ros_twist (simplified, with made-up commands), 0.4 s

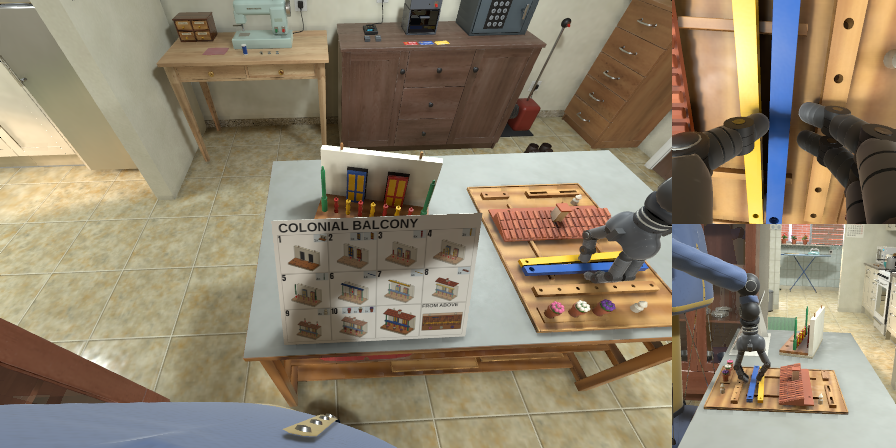R 767 -426 828, 5 2 -100, -91 -42 -5, 28, tips 0 -26 176, 15 24 178, -15 25 178. Base. Camera 129 22 1481, 60 25 -76, 38 -93 -1

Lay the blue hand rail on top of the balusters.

twist: {linear: {x: -0.012, y: -0.005, z: -0.029}, angular: {x: 0.01, y: -0.01, z: 0.00}}
gripper: {position: 0.027}
thumb: {thumb_x: 0.000, thumb_y: 0.001, thumb_z: 0.003}
index: {index_x: 0.000, index_y: 0.000, index_z: 0.000}
middle: {middle_x: 0.000, middle_y: 0.000, middle_z: 0.000}
cmd_vel: {linear: {x: 0.000, y: 0.000}, angular: {z: 0.000}}
